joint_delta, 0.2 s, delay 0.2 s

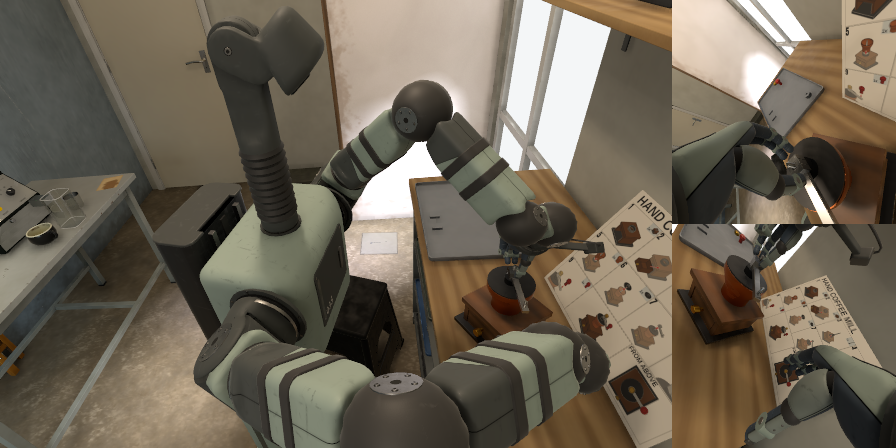R joints 127 25 48 102 23 -12 -62, 522 -41 174, 1 0 -100, 56 83 1, 81, tips 13 -10 103, 18 89 104, 3 90 105, -11 90 102. L joints 143 -14 22 96 58 -57 83, 455 181 204, -3 -4 -100, 26 -97 3, 28, tips 12 -19 104, 20 -59 105, 6 -60 105, -8 -36 47. Torso joints 728. Base. Camera 328 -438 780, -30 74 -61, 95 29 -12

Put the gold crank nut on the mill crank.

R500500500499500500500500 L534485481485509459455508t501504500i500496500m499496500r500502507 B500500500
